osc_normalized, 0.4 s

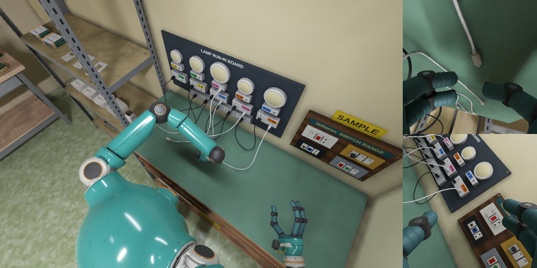R 380 -367 259, 80 60 7, 27 -46 85, 79, tips 0 -48 146, 12 47 147, -12 48 147. L 467 88 61, 20 57 -80, -98 5 -21, 26, tips 0 22 129, 12 -21 131, -12 -21 131. Base. Camera 93 -286 1024, 40 39 -83, 61 -79 -7

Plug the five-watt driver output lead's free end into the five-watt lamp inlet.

[0.000, 0.000, 0.000, 0.000, 0.000, 0.000, -0.26, 0.000, 0.000, 0.000, 0.000, 0.000, 0.000, 0.000, 0.000, 0.000, 0.024, 0.095, -0.145, 0.002, -0.002, -0.034, 0.62, 0.000, -0.011, -0.006, 0.000, 0.013, -0.006, 0.000, 0.015, -0.006, 0.000, 0.000, 0.000]
